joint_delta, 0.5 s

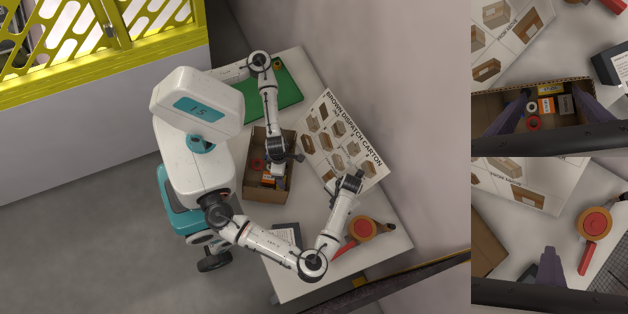R joints 98 52 -101 97 -85 85 24, 481 -279 168, 0 0 -100, 34 -94 0, 0. L joints 99 1 -99 106 84 -75 77, 353 -90 163, 18 -11 -98, -49 -87 0, 98. Torso joints 381. Base. Camera 3 -551 1664, 12 37 -92, 94 -33 -1

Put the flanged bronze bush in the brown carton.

R499499499500499498501500 L550611582526602438312500 T501
